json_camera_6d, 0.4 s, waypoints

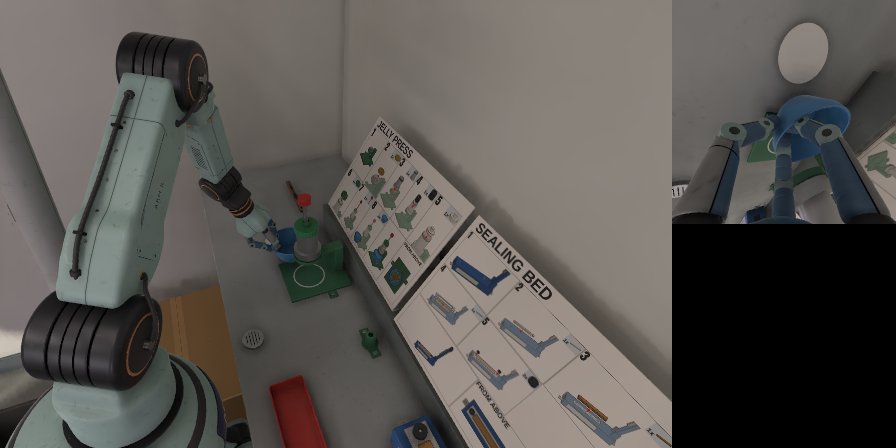R -172 58 1059, 38 63 68, 89 -44 -10, 1, tips 0 -12 147, 6 3 145, -5 3 146. Base. Camera 1571, 1 -75 -66
{"arm": {"position": [-0.172, 0.058, 1.059], "rotation": [-0.233, -0.646, 0.727, 0.895, -0.435, -0.100], "gripper": 0.001, "thumb": [0.000, -0.012, 0.147], "index": [0.006, 0.003, 0.145], "middle": [-0.005, 0.003, 0.146]}, "base": [0.000, 0.000, 0.000]}

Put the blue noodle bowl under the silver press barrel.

{"arm": {"position": [-0.138, 0.090, 1.023], "rotation": [-0.188, -0.645, 0.740, 0.901, -0.413, -0.131], "gripper": 0.000, "thumb": [0.000, -0.003, 0.142], "index": [-0.004, -0.002, 0.139], "middle": [0.005, -0.003, 0.140]}, "base": [0.000, 0.000, 0.000]}
